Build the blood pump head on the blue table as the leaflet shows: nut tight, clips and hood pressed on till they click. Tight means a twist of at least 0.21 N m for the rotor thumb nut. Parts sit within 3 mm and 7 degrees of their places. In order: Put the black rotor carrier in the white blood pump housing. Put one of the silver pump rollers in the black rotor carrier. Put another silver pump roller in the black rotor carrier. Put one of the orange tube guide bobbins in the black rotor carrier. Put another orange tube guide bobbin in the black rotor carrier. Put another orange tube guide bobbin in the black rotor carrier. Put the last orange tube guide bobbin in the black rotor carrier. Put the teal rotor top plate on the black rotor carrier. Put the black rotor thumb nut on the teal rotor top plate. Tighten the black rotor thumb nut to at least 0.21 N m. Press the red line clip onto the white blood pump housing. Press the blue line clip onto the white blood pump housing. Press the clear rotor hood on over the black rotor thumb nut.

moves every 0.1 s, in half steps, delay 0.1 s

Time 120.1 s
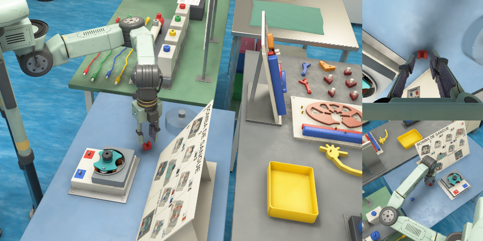C541 R484732491500600500584500555035e465682579

R500528500
R500526500
R500516500
hold
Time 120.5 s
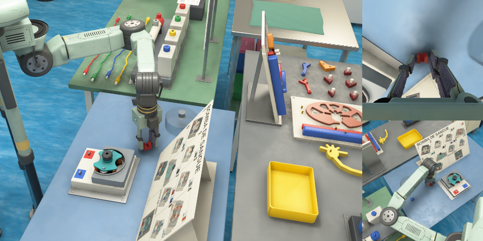C541 R484737491500600500584500555035e465685579

hold
hold
R500500500500500500465
hold
hold
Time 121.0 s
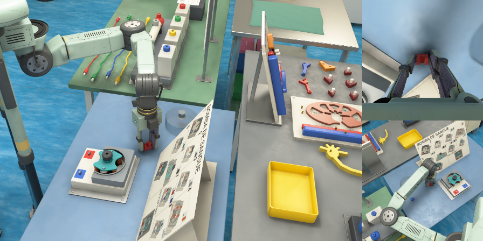C541 R484738491500600500584500555034e465686579

hold
hold
hold
hold
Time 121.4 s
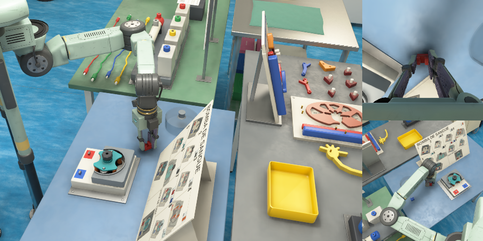C541 R484738491500600500584500555025e465686579

hold
R500490500500498500500
R500470500500496500500
R490448500500488500500
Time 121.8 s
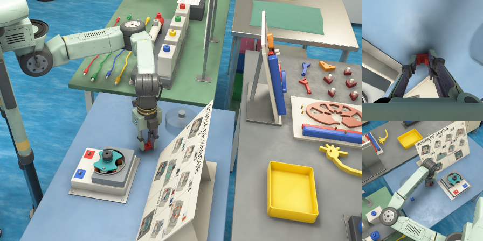C541 R484738491500600500583500555025e465685579

R472434502500476500500
R453434502500466500500
R433440498502462501500
R420454489502462501500
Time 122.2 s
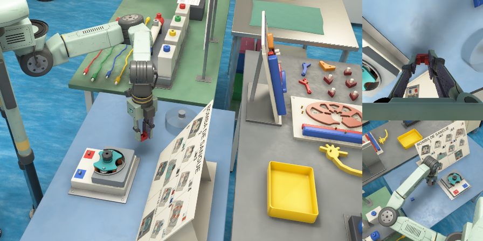C541 R479726491501600500574500567025e464678580

R416468481500464500500
R413476472499464502500
R414482463499464502500
R415490454501462503500
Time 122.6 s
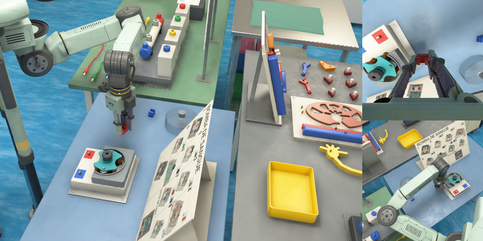C541 R462718488501600500554499584025e463670578

R420498448501462503500
R427506443499464502500
R437514440499464502500
R453524451499470502500
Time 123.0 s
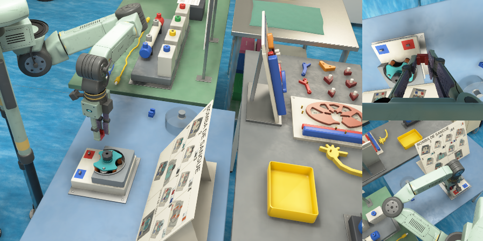C541 R446717478501600501530499595025e465663566

R474530468499480502500
R490528486497490501500
R498516496
R500506500
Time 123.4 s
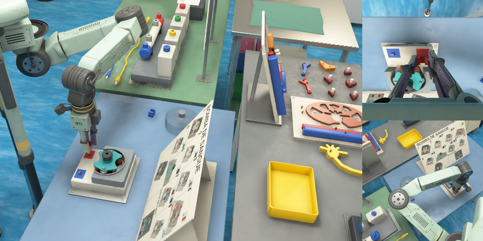C541 R439722471500600500515500599025e466661557

hold
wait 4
R501502503
R501504503500502500500
R501508503
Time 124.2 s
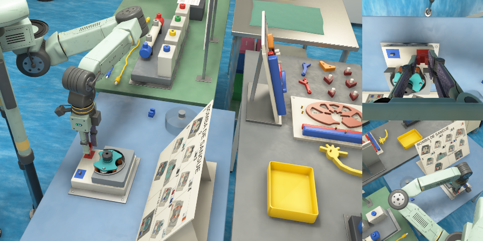C541 R439723471500600500515500599025e467662557

R500512500
R500514500
R500516500
R500520500
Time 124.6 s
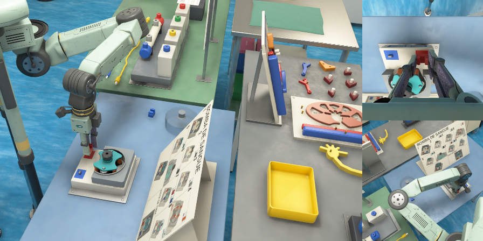C541 R439726471500600500516500599025e467663558

R500522500
R500520500
R500522500
hold
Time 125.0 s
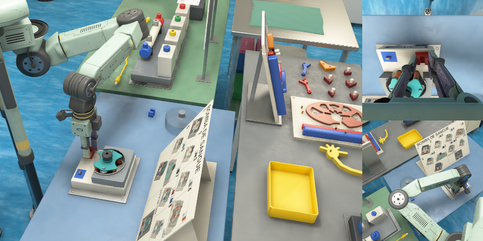C541 R439728471500600500515500599025e467664557

hold
R500512500502500501500
R500504500
R500500500
R500496500
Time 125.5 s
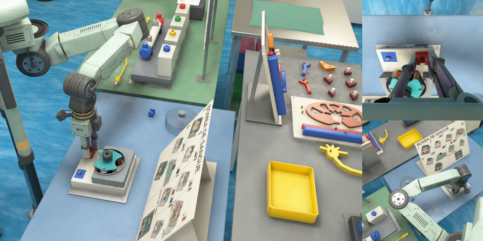C541 R439728471500600500516500599025e467664557

hold
hold
R500496500500500500510
hold
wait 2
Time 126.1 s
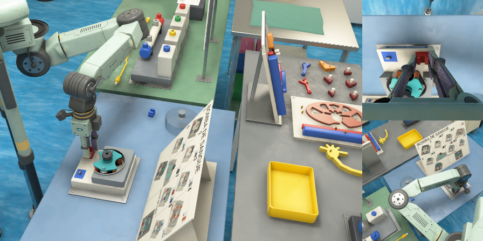C541 R439728471500600500516500599029e467664557

R500496500
R500478500
R504458505
R518452527500502500500
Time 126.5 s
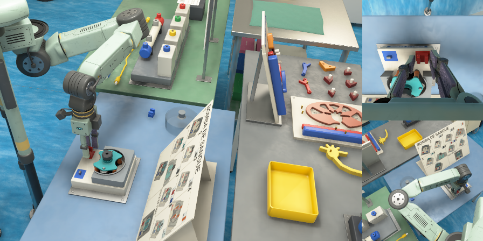C541 R439726471500600500516500599035e467663557

R536460551500504500500
R553474575500506500500
R561486588502506501500
R565496593502506501500
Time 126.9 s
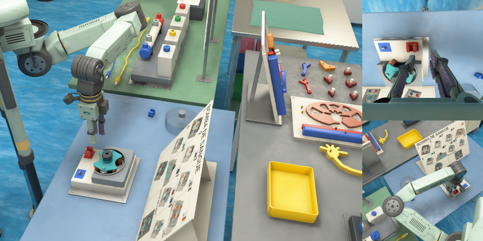C541 R446718480500600499518500598035e464662569

R565502593500506500500
R568506595501506498500
R567508594503506499500
R568510592503506499500
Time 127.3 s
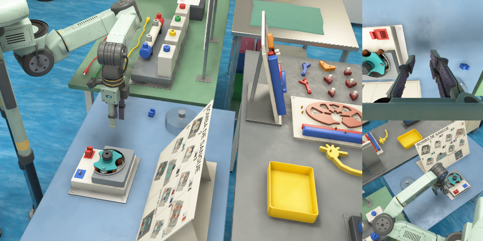C541 R459717500500600499522501597035e457669589

R567512594501506498500e452524571
R565516593501506498500e443492563
R567518594501506498500e444494557
R566524588501506498500e457512546
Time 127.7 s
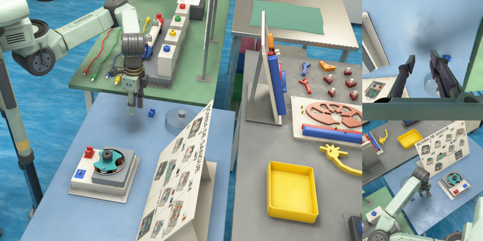C541 R473720519500600499527501596035e447673604

R558532578500506500500e468528536
R543538558
R520536528501502498500
R506524509
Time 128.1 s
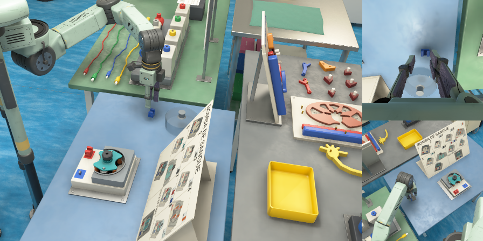C541 R485726534499600499530501595035e439677612

R502510501
R500502500
hold
hold
hold
